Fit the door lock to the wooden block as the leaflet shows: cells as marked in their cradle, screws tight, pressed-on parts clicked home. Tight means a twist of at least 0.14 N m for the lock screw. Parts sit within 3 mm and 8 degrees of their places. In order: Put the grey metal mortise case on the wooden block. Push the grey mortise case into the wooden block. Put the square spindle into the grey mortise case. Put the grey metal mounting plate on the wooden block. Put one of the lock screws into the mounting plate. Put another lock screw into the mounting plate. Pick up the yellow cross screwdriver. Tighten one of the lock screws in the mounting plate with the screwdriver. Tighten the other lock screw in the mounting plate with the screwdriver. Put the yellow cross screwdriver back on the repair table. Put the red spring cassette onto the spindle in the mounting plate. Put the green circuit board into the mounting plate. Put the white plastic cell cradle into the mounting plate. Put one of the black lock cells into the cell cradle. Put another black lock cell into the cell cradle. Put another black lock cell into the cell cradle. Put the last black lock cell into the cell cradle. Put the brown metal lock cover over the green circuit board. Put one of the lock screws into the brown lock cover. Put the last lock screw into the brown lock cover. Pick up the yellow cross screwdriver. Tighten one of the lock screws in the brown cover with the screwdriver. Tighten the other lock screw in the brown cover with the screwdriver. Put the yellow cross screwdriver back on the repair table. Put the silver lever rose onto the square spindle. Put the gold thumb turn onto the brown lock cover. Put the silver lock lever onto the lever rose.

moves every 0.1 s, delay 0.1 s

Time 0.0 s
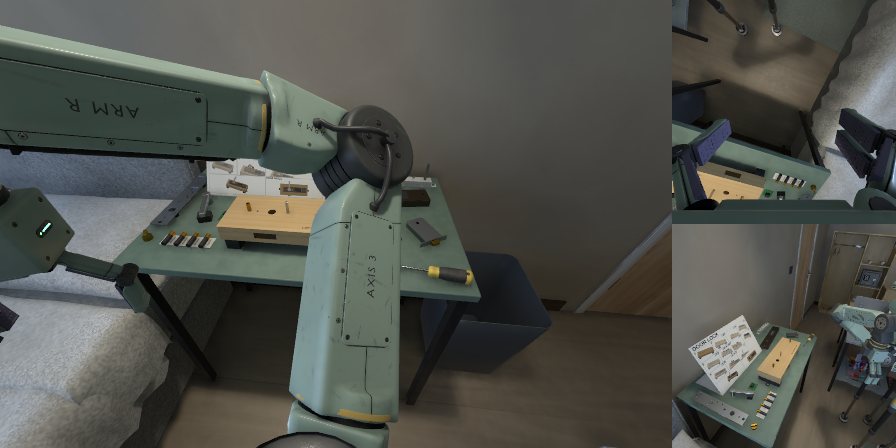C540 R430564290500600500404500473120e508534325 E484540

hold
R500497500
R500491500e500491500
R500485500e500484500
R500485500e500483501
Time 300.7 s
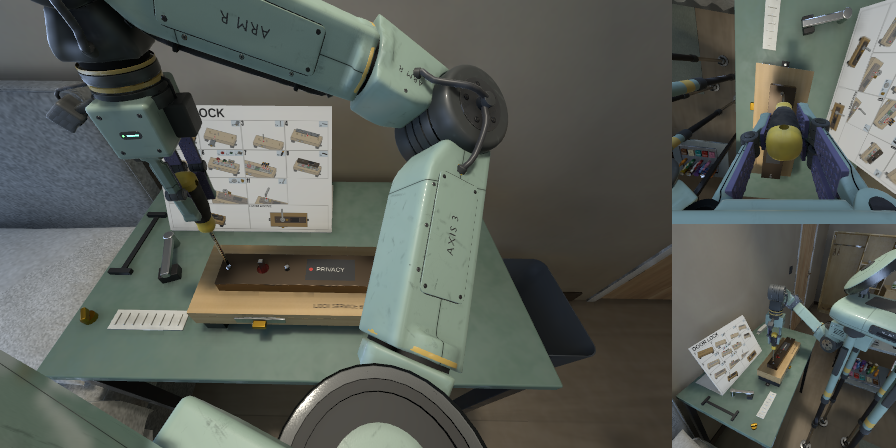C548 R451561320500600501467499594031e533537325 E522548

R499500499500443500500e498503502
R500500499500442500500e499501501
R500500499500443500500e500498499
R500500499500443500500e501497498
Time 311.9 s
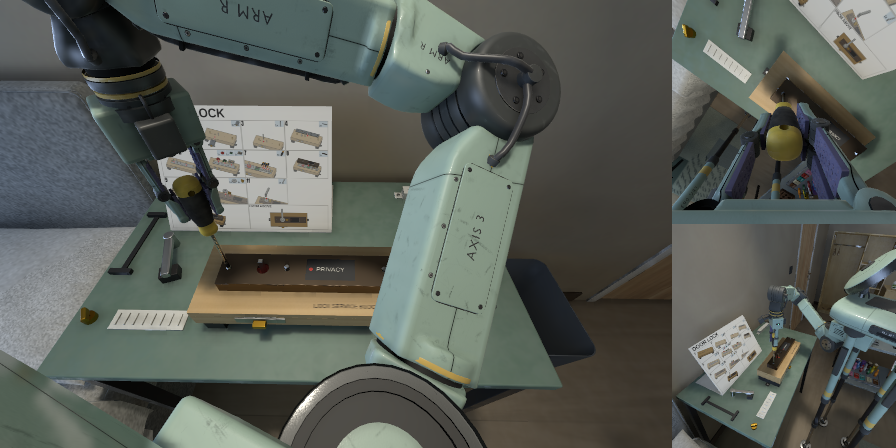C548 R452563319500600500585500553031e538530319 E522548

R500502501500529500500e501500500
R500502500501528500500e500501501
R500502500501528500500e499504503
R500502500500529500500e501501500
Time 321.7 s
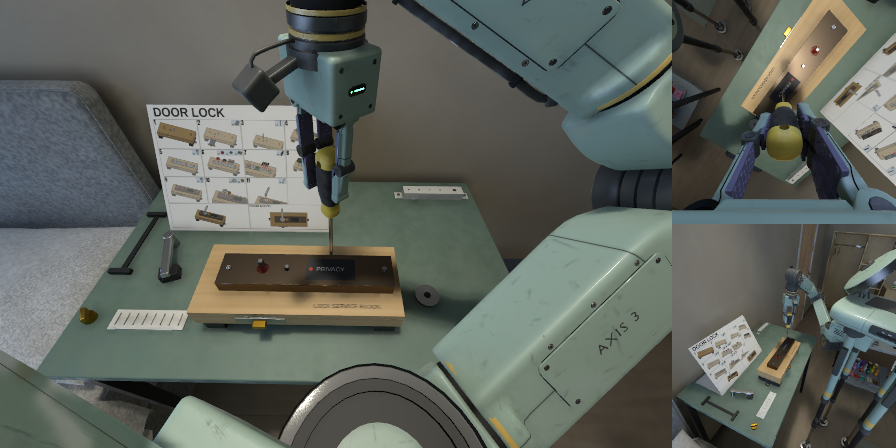C548 R502552318500600500428499569031e577535287 E522548

R536504499500454500500e519503464
R534507499500457499500e516505468
R531511499500460499500e514508472
R522513500500472499500e511506477
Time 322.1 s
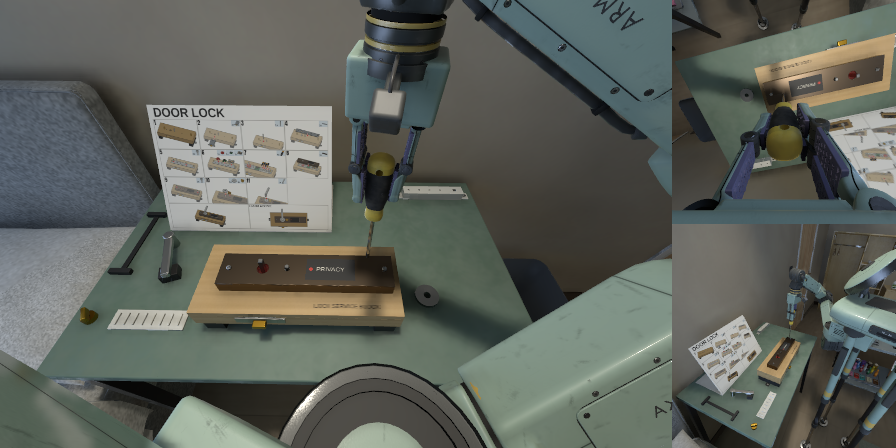C548 R518554317500600500401500511031e585538273 E522548

R512513500500484500500e506502482
R504508500e502499490
hold
hold
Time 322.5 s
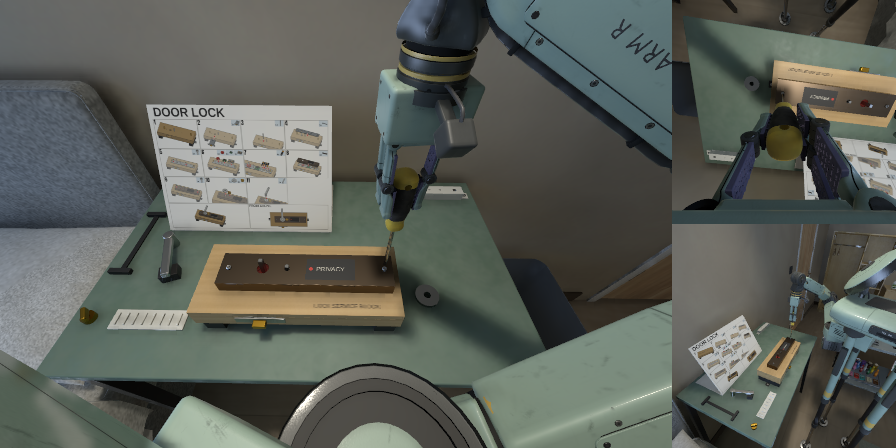C548 R522559317500600500401500490031e587538268 E522548

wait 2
R500500500
R500502500501499499500
R500504500
R499505500500500500500e501500498
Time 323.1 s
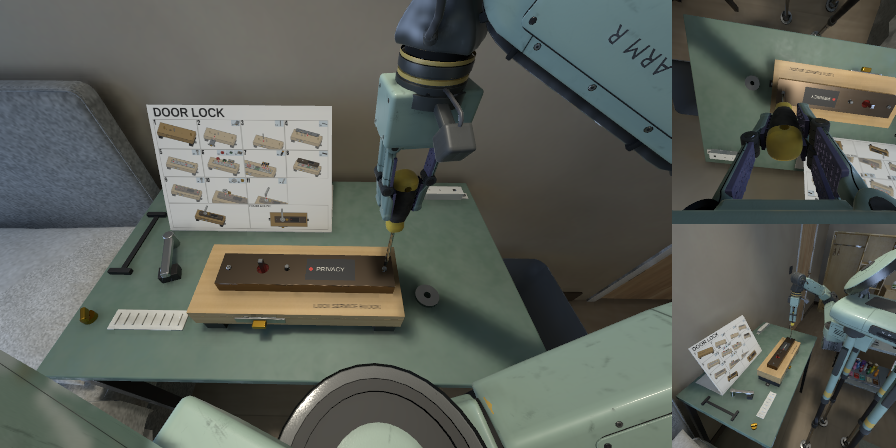C548 R522560317501600501401501489031e587539268 E522548

R500505500e500497494
R500505500e499494491
R500505500e499494490
R500505500e500496493
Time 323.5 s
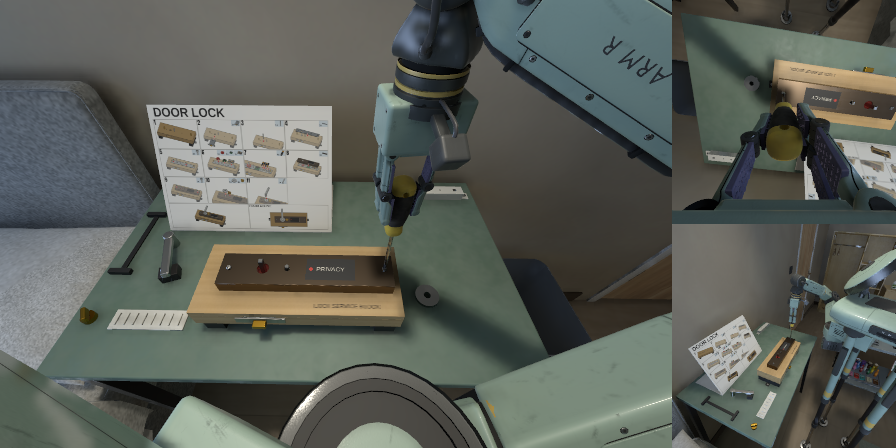C548 R522562317500600500401500489031e587537265 E522548

R500499500e501502502
hold
hold
R500500500
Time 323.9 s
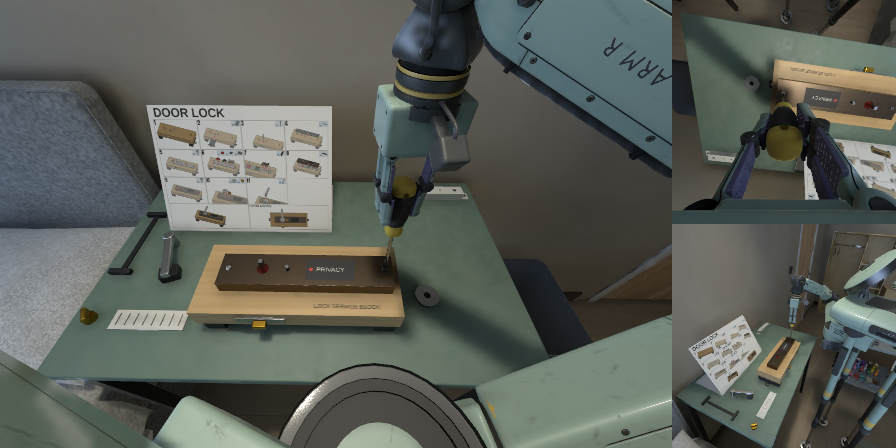C548 R522562317500600500401500489031e587537266 E522548

hold
hold
R500501501500524500500
R500503501500548500500e490471470
R500502501501556500500e490475473
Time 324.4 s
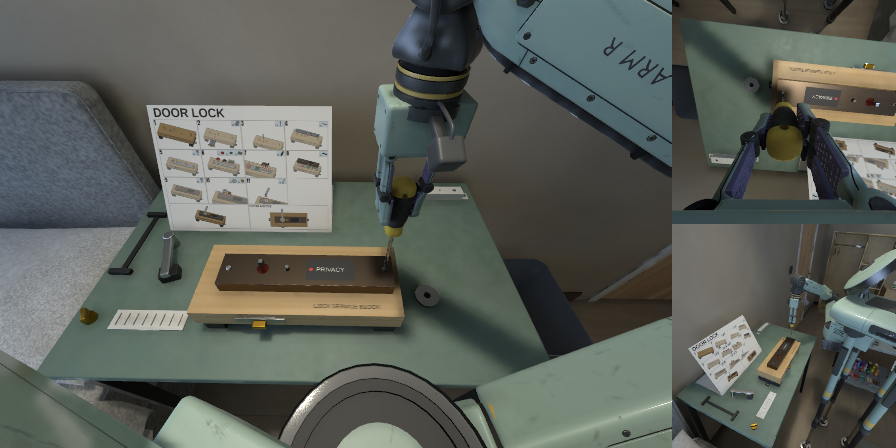C548 R522562317500600500401500514031e585531259 E522548

R500502501501556500500e496491489
R500502502500556500500e499498497
R501502501501557501500e500501498
R501502500501558501500e501502497
